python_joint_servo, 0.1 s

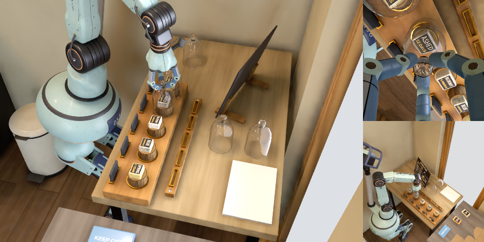R joints 28 -15 120 10 68 29, 271 -114 161, 0 7 -100, 50 -87 -6, 18, tips 0 -17 145, 15 8 145, -15 8 145. Torso joints 149. Base. Camera 555 -1059 1013, -16 67 -72, 97 23 0
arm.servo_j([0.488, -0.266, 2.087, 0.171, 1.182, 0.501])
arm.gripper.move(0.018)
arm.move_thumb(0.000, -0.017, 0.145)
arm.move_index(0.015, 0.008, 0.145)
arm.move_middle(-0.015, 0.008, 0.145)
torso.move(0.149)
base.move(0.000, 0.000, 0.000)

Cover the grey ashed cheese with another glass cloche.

arm.servo_j([0.488, -0.265, 2.092, 0.172, 1.175, 0.500])
arm.gripper.move(0.003)
arm.move_thumb(0.000, -0.003, 0.138)
arm.move_index(-0.001, -0.003, 0.135)
arm.move_middle(0.002, -0.003, 0.135)
